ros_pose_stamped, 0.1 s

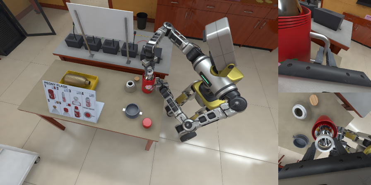R 371 -287 271, -3 13 -99, -97 -24 0, 56. L 271 -278 110, -17 -92 -34, -98 18 0, 12. Base. Camera 724 345 1089, -21 -49 -85, -93 36 2
right_pose: {position: {x: 0.3709, y: -0.2867, z: 0.2708}, orientation: {x: -0.785, y: 0.616, z: 0.052, w: 0.041}}
right_gripper: {position: 0.0564}
left_pose: {position: {x: 0.2709, y: -0.2782, z: 0.1099}, orientation: {x: 0.522, y: -0.630, z: 0.368, w: 0.442}}
left_gripper: {position: 0.0117}
base: {forward: 0.0000, left: 0.0000, turn_left: 0.000}

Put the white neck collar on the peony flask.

right_pose: {position: {x: 0.3706, y: -0.2847, z: 0.2689}, orientation: {x: -0.786, y: 0.617, z: 0.018, w: 0.014}}
right_gripper: {position: 0.0420}
left_pose: {position: {x: 0.2710, y: -0.2781, z: 0.1098}, orientation: {x: 0.523, y: -0.630, z: 0.368, w: 0.441}}
left_gripper: {position: 0.0000}
